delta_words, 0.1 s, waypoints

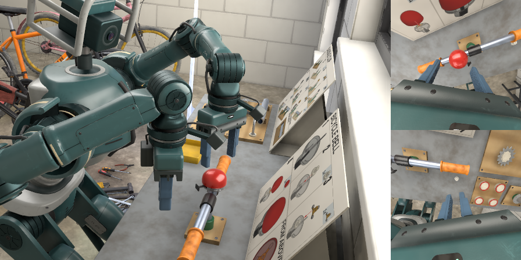R -26 471 687, 0 100 1, 12 1 -99, 18. L 85 491 899, 1 100 0, -74 0 -67, 72. Base. Camera 656, 3 43 90, 100 -6 0

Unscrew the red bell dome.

R right 0 L left 1 down 1 near 3 tipaway 0 B500500500
